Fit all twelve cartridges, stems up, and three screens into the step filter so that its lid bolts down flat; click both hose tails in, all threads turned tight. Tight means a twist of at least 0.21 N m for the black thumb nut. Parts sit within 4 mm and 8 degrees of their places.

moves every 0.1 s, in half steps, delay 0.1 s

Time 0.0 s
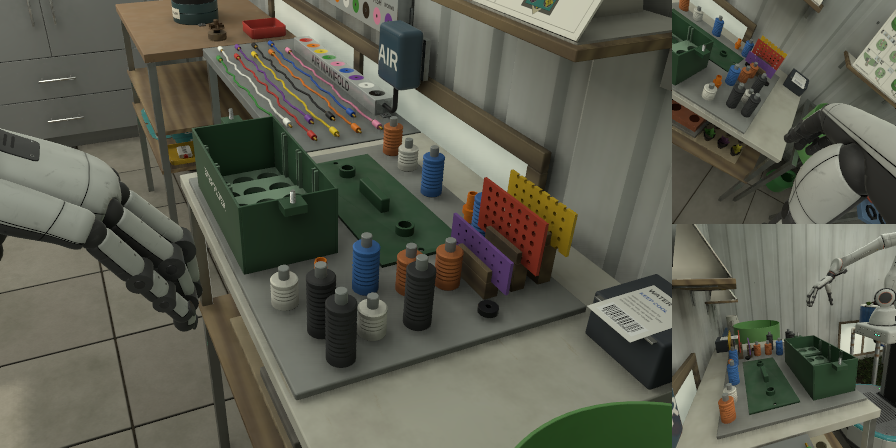C531 R447588360501600500594499535136t521485675i530648677m506649678r482650673l460647646e324496377

hold
B504502500
B513508500
B525517500
B536525500
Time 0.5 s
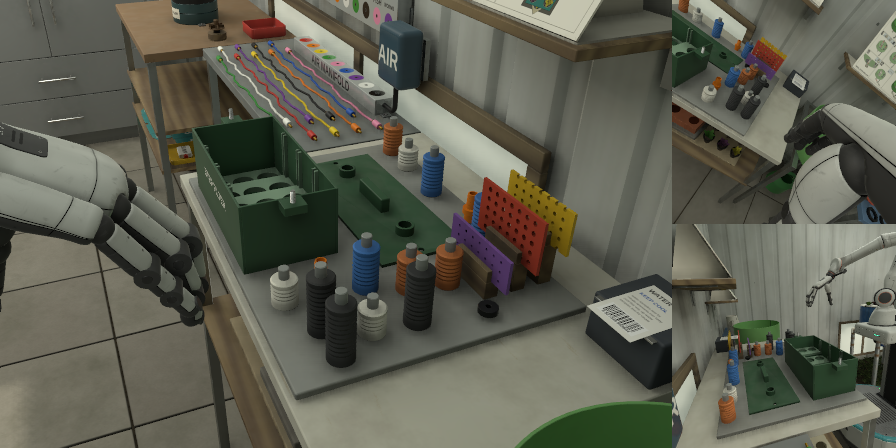C531 R449588362501600501594499535136t521484675i530648677m506649678r482650673l460647646e326496379

B544530500
B548532500
B549532500
B545530500
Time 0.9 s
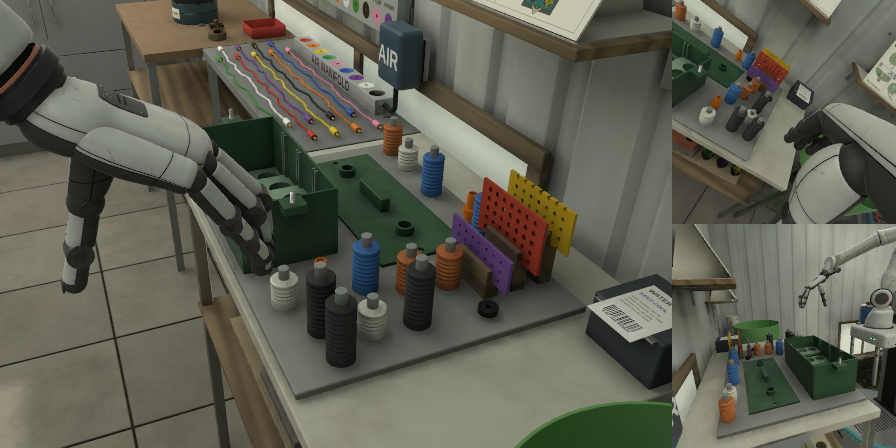C531 R463588382501600500594499535136t521484675i530648677m506649678r482650673l460647646e338496397

B539526500
B529519500
B518512500
R497498495
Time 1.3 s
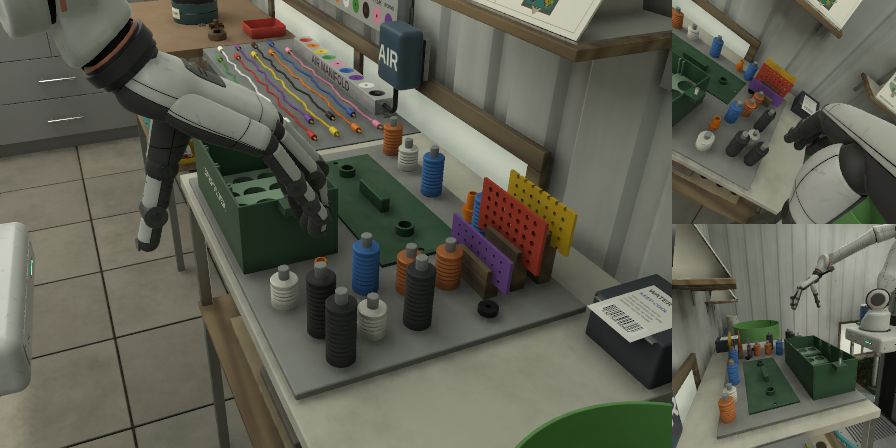C531 R474588397500600500594500535136t521484675i530648677m506649678r482650673l460647646e350496413

hold
hold
hold
hold
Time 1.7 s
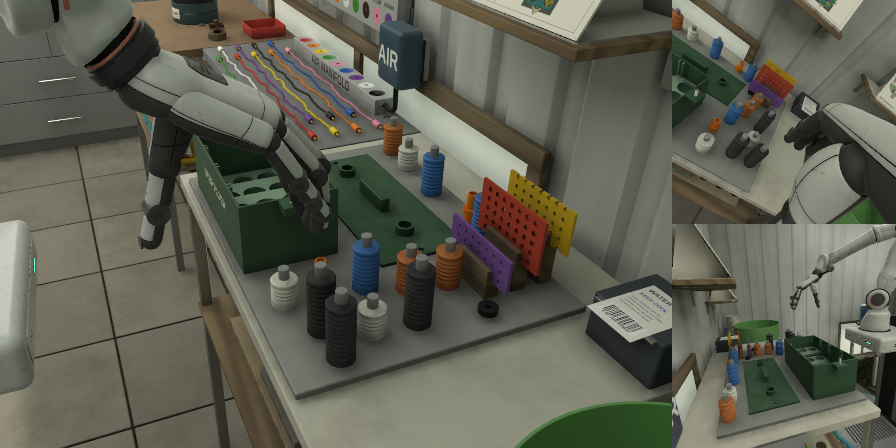C531 R474588397501600500594499535136t521484675i530648677m506649678r482650673l460647646e351496415

R500502500
R500512500e500512500
R500528500e500530500
R500544500e500542500
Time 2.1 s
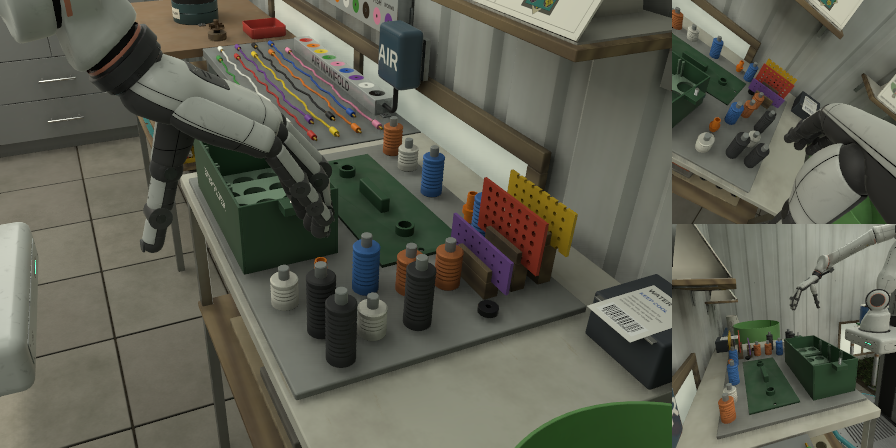C531 R474590397501600500594499535136t521484675i530648677m506649678r482650673l460647646e351496415

R500550500e502544500
R500550500e502542500
R500544500e500542500
R500530500e496542501
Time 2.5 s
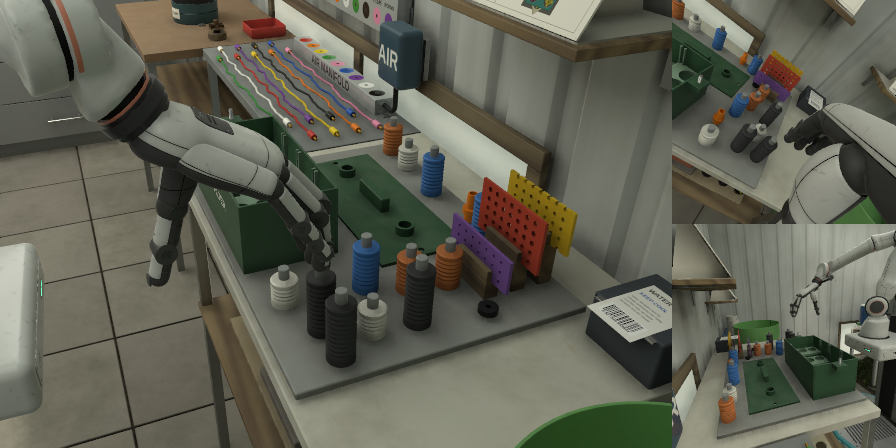C531 R474601398501600500594499535136t521484675i530648677m506649678r482650673l460647646e352506415

R498514500e495530503
hold
hold
hold
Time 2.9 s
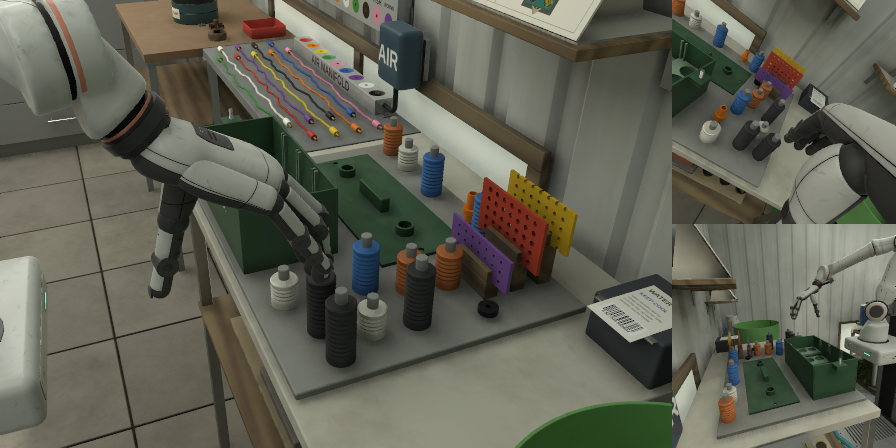C531 R474604398501600500594499535136t521484675i530648677m506649678r482650673l460647646e351512415

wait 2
Ri499500500m500493500r500499500
Ri496500500m500459494r500474501l501492504
Ri494500500m501425465r501432485l504456509
Ri493500499m503430440r503414443l509417484
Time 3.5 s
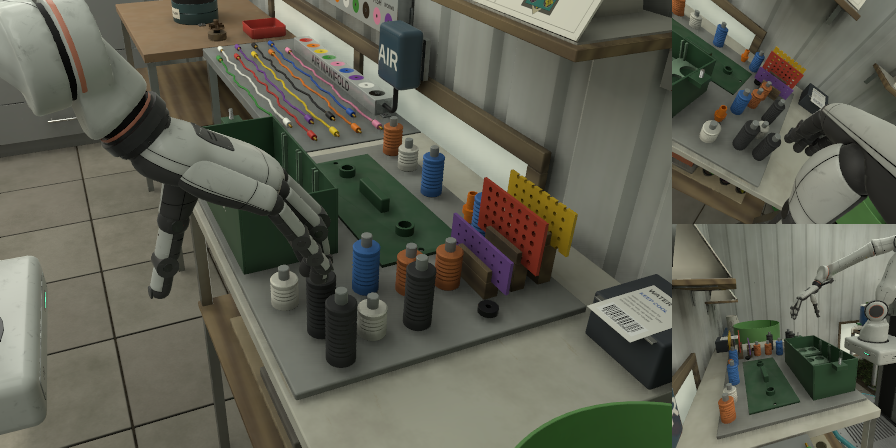C531 R474604398501600500594499535135t521485675i528648677m506634677r482642674l460645647e351511415

Rm504461440r503443429l509422443
Rm502489465r502479448l506461433
Rm500497487r501498481l501493462
Rm500499496l500502487
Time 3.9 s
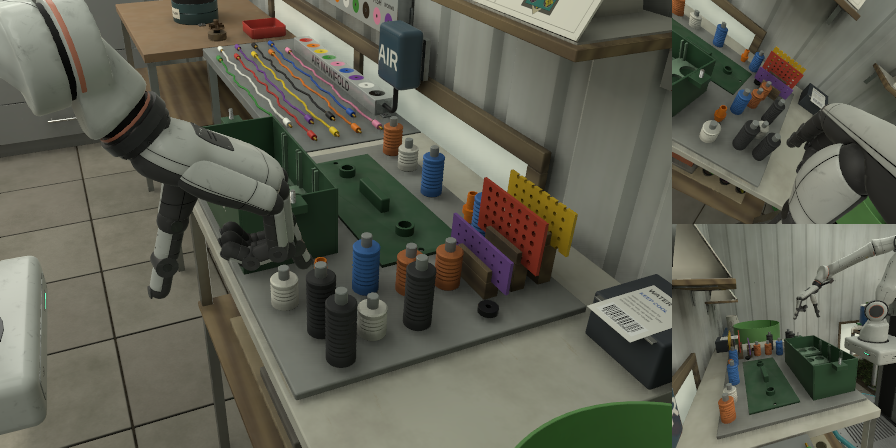C531 R474604397501600500594499535098t521484675i522644678m509563609r485557604l470553599e351512415

R502500500t500502500i500499500r500501493l500501496
R517496506t500507501i500494500r500501494
R533492515t500512501i500491500
R556486524500502498500t500515501i500492499
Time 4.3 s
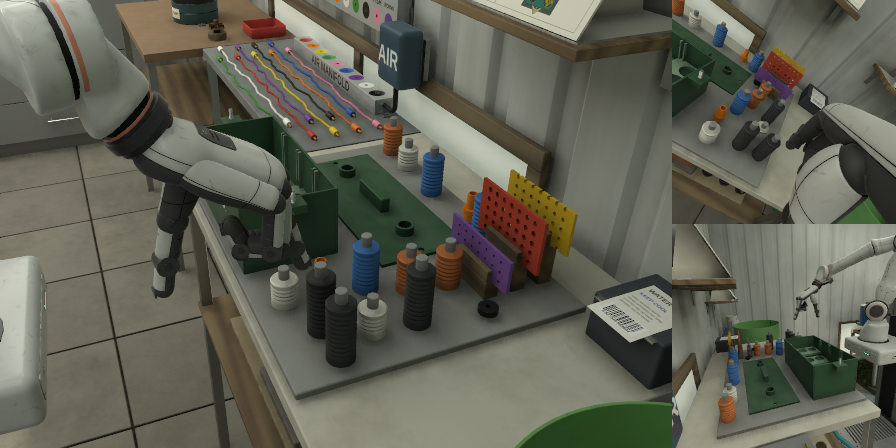C531 R476603398501600500594499535092t522488676i522639679m509562606r486557595l470555585e352511414

R572476532501502496500t500513500i500491499
R582470537501504494500t500512500i500489500
R580470536502504492500t500512500i500488500
R566478531504504491500t500512500i500488500
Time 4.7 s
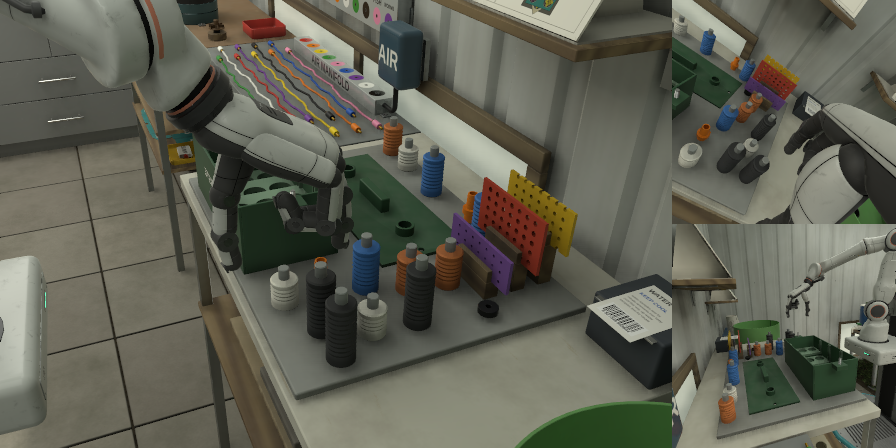C531 R490599404502600500594498533068t522505676i522626678m509562606r486557594l470555585e362509409

R553490526t500511500i500489500
R533502516501502494500t500510500i500488500
R517508508t500510500i500488500
R506510501t500509500i500488500
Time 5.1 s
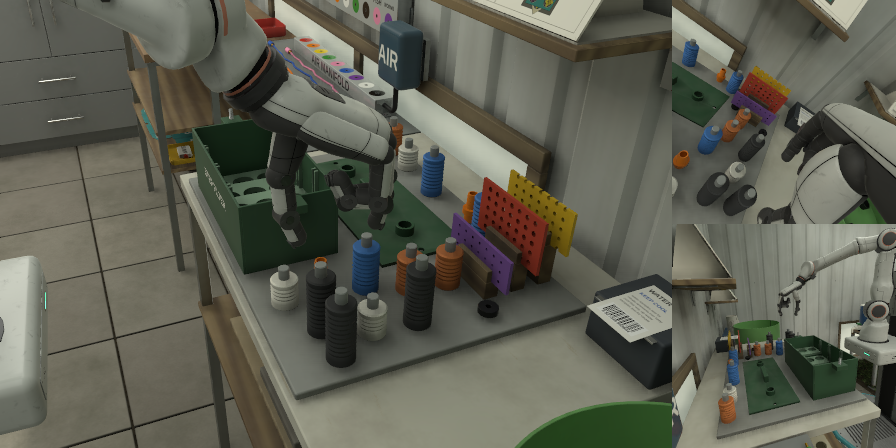C531 R502597410505600502595495531045t522520677i522611678m509562606r486557594l470555585e370508407

R504510501t500509500i500495500
R502512500t500504500
R500512500500500498500t500509499i501488498m500500498r500500498l501500498
R500512500t499500500i500498500m500501500r500500499l501500500
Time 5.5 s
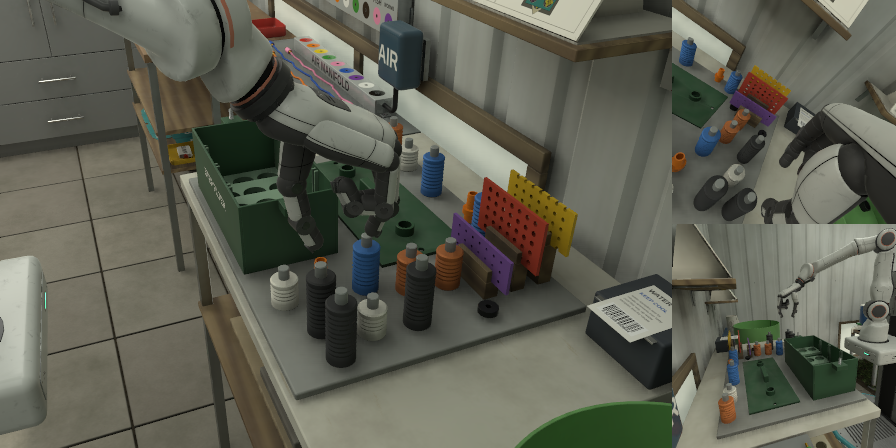C531 R504599411506600502595494531030t522530677i522601678m509562605r486557594l470555585e372508407

R500512500t500501500i500499500m500500501
R500512500t501517496i501485496m500500499r500501498l500501498
R498512500t500501500i499501500m500500501r500500501l500501500
R498512500t500504500i500497500m500500499r500501500
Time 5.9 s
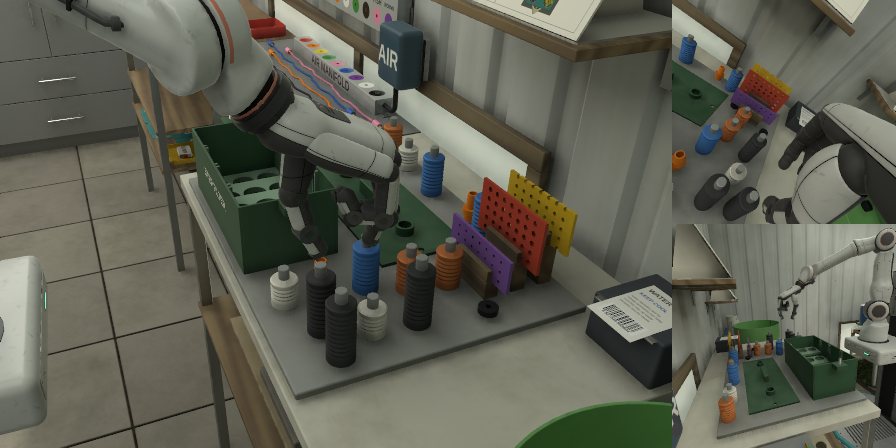C531 R504602411507600502595493531020t522536676i523593677m509562605r486557593l470556584e373508407

R498512500t499493502i498510502m500500501r500500501l500499501
R500512500i499505501
R500512500
R498512500t500498500
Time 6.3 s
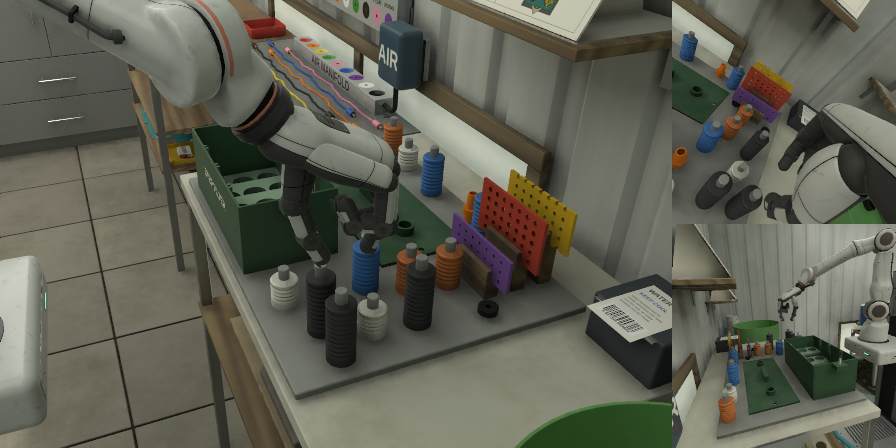C531 R504605411507600502595493531021t521536676i522596678m509562605r486557593l469555584e373508407

R498512500
R498512500
R500514500
R500512500
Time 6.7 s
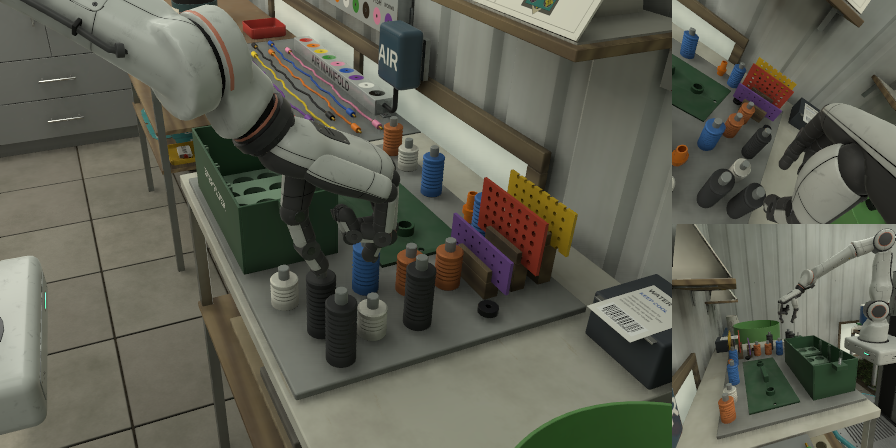C531 R504608411507600502595493531024t521535676i521597678m509562605r486557593l469555584e375508407

R498512500
R498512500
R498514500
R500512500
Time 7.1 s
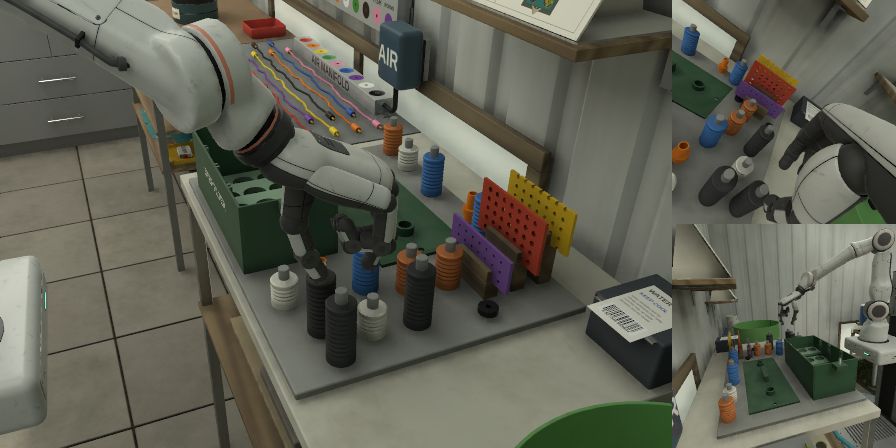C531 R504611411507600502595493531024t521535676i521597678m509562605r486557593l469555584e376508406

R500512500
R498512500
R498512500
hold
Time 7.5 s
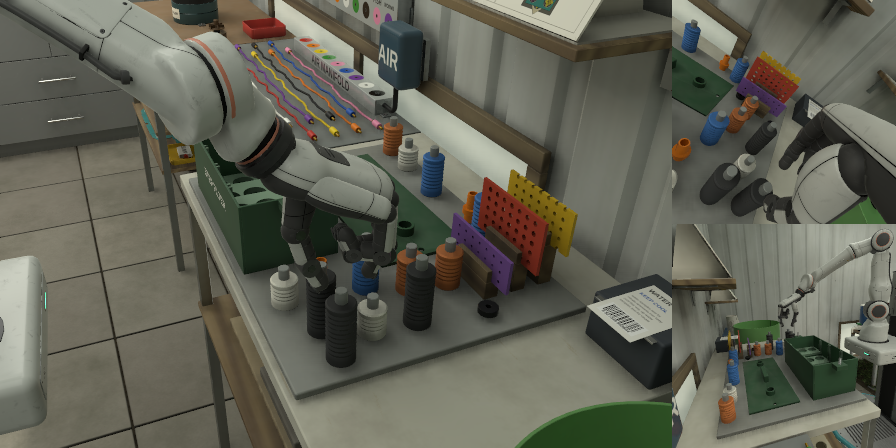C531 R504614411507600502595493531024t521535676i521597678m509562605r486557593l469555584e377508406

R498502500
hold
hold
R500498500
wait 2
R498498500
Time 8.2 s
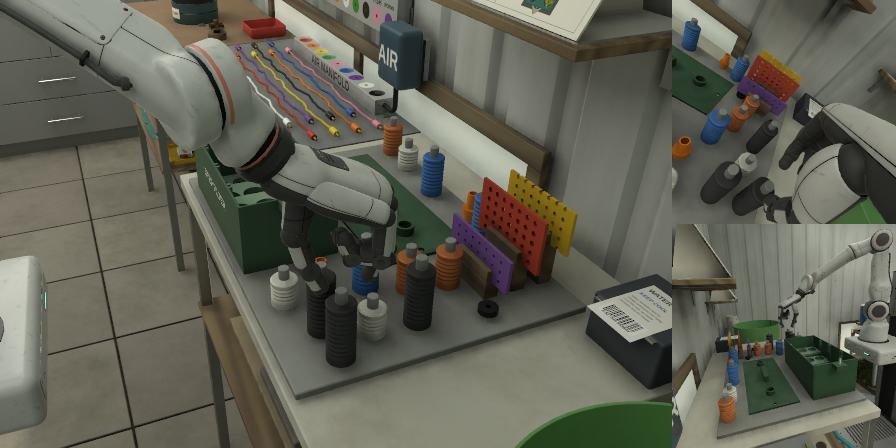C531 R504615411507600502595493531024t521535676i521597678m509562605r486557593l469555584e377508406

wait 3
R498510500t500505500i500494500
R496522501502500499500
R498526501i500494500
R498522500500502500500t500503501i500494500
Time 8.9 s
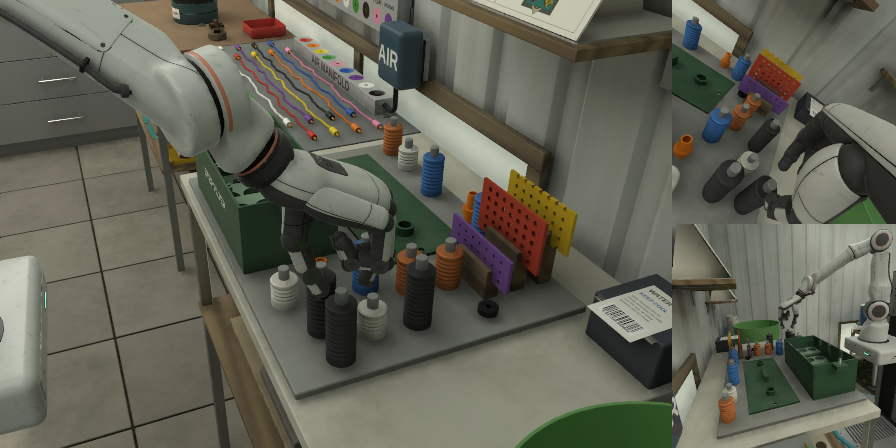C531 R504617411507600503595492531018t521538676i522593678m509562605r486557593l469555584e378509406

R498514500t500503501i500494500
Rt500504500i500494500
Rt500506500i501494500
Rt500506500i501494500
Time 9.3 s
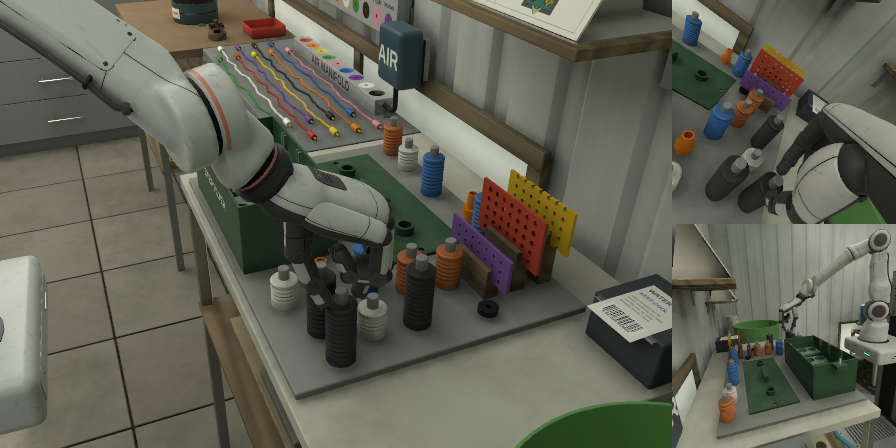C531 R504620411507600503595493530011t521542677i522586679m509562605r486557593l469555584e380509406

Rt500506500i501493500
Rt500506500i501494500
Rt500503499i500496499
Rt501508497i501493497m500500498r500500498l501501499
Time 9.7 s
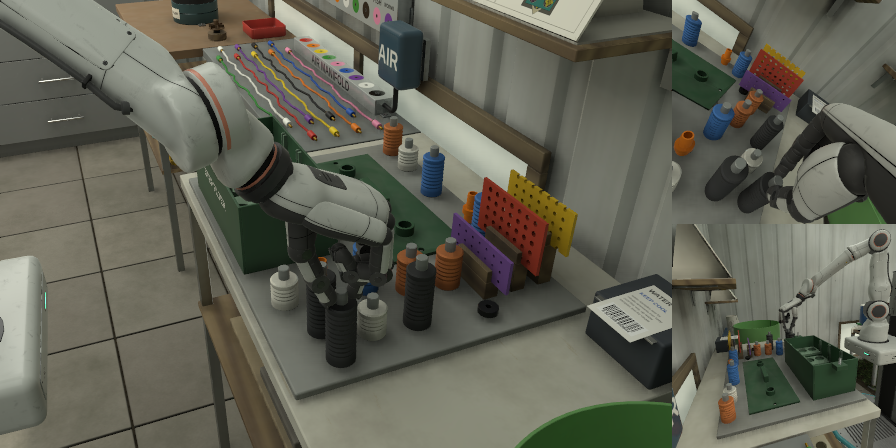C531 R504620411507600503595492530002t521548677i523581679m509562605r486557593l469555584e380509406

Rt501512496i502488495m500499495r500500496l501501496
Rt501514496i502487495r500500496
Rm500500495r500500496l501501496
Rt502513496i502488496m500500495r500500496l501501497
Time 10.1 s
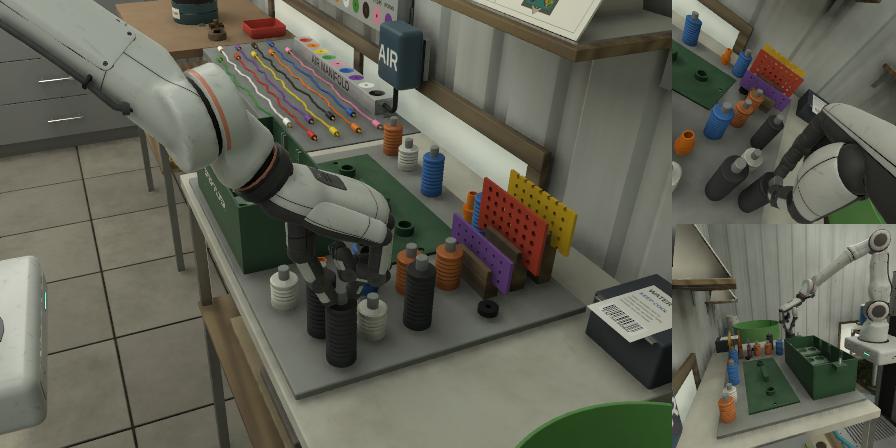C531 R504620411507600503595492530000t521548677i523579678m509561601r486557590l470556581e380509406

R500496500r500501496l501501497
R500484500m500500496r500501496l500501497
R502466500m500500496r500501496l500501497
R510442502
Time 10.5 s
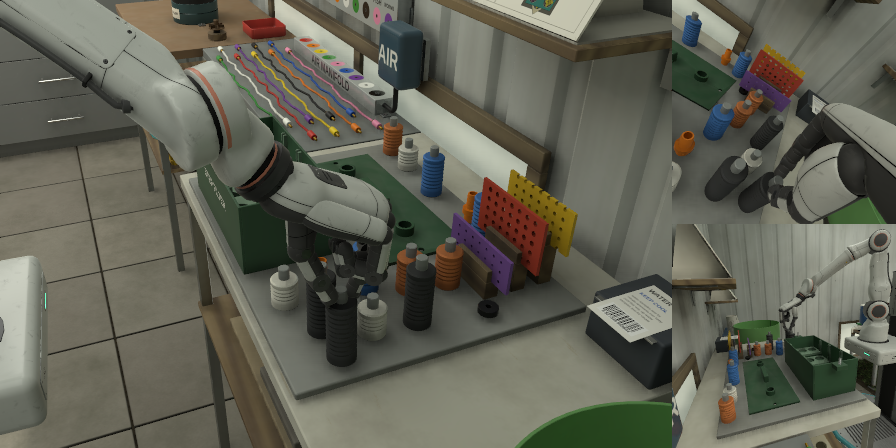C531 R504619411507600503595492530000t521549676i523579678m509561596r486558585l470558577e379509406

R519428507m500501496r499501497l500501497
R528418519
R531422534m500501497r499502498l500501498
R521434555t503513496m500502498r500502498
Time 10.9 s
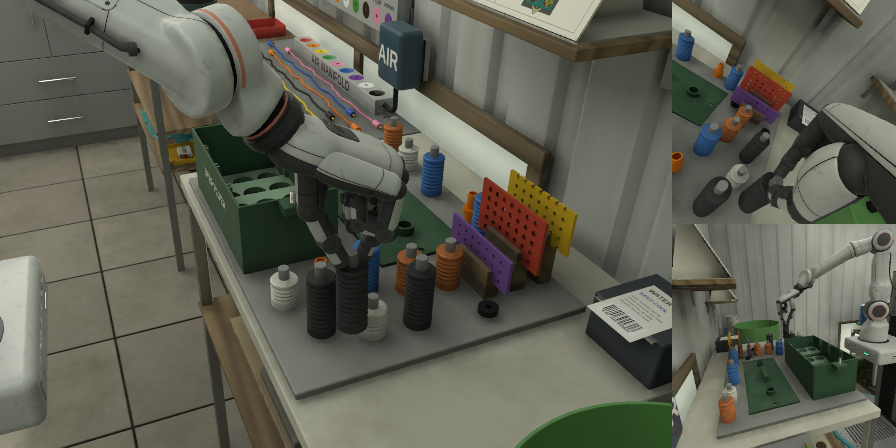C531 R508605413507600503595492530001t521549676i523579678m509562591r486559581l469559573e376508406

R507446572
R489456586
R479462594
R470470596500500498500
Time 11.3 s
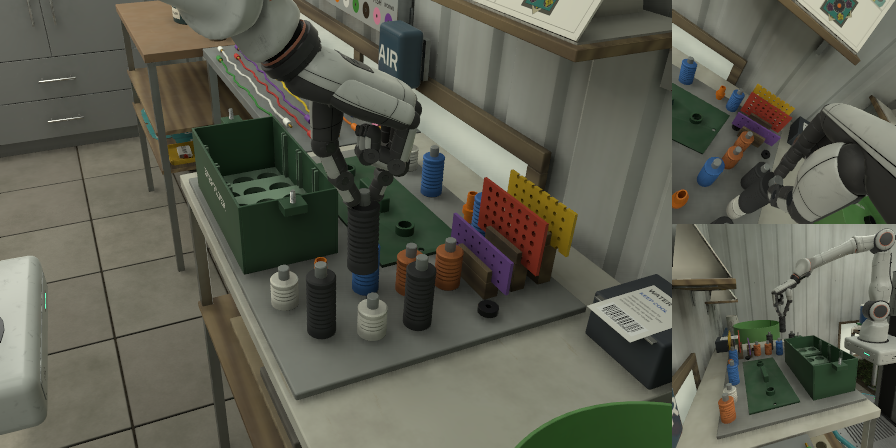C531 R510593428507600502595493530002t521549676i523579678m509564589r486560580l469560572e375508407

R465472599
R464476596
R462476596
R458478595
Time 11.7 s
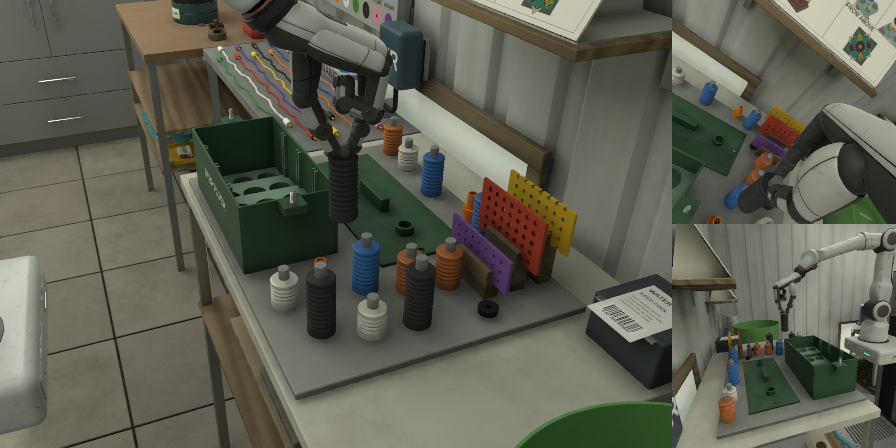C531 R503587449508600502595492530002t521549676i523579678m509564589r486560580l469560572e370508406

R456480592
R455484592
R451488591
R447492590
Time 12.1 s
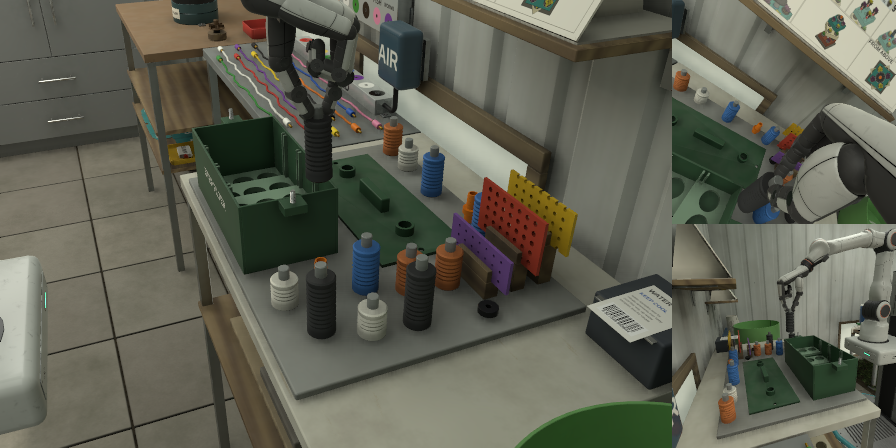C531 R494583470508600502595492530002t521549676i523579678m509564589r486560580l469560572e369509404

R445496587
R443500589
R441500588
R440500584
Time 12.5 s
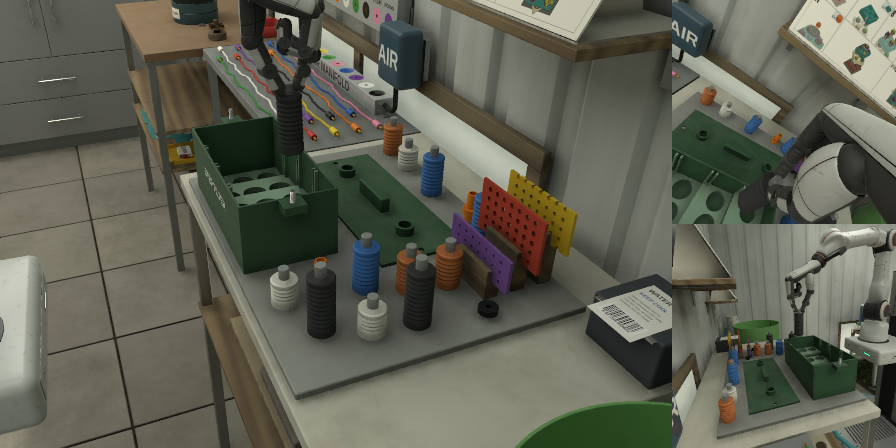C531 R482582490508600502595492530002t521549676i523579678m509564589r486560580l469560572e371508405

R440500582
R439500588
R444502585500498500500
R449508582
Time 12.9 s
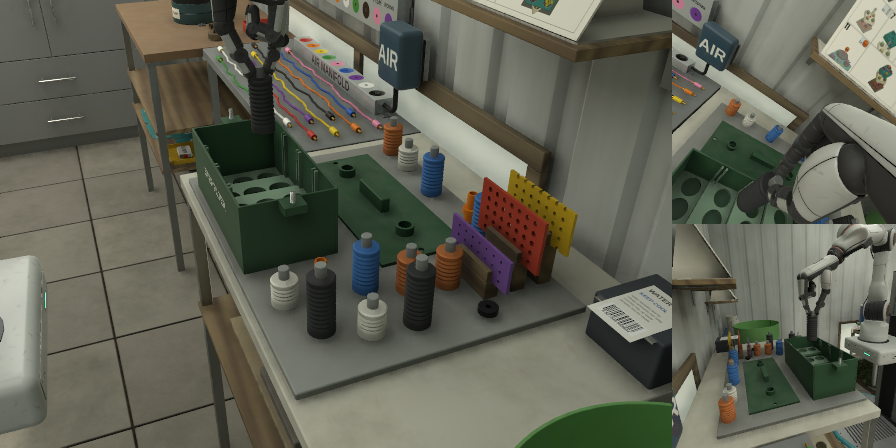C531 R469582509508600502595492530002t521549676i523579678m509564589r486560580l469560572e375508409

R457514572
R470516554
R484514533
R493506513
